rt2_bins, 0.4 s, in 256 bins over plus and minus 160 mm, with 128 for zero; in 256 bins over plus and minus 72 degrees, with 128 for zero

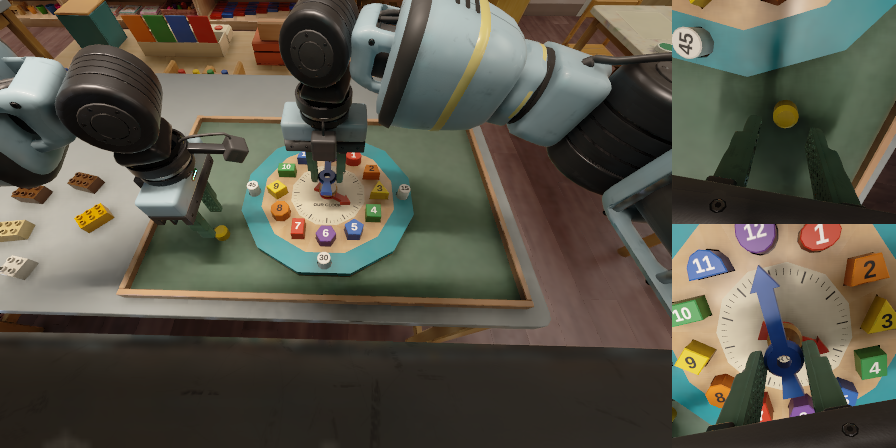R 507 24 83, 1 0 -100, 0 -100 0, 32. L 426 212 63, 0 1 -100, -100 -3 0, 39. Base. Head 1 60. Camera 214 2 421, 50 1 -87, 2 -100 0

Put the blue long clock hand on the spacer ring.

0 128 128 121 127 128 128 196 126 128 117 128 128 128 165 128 128 128 128 128
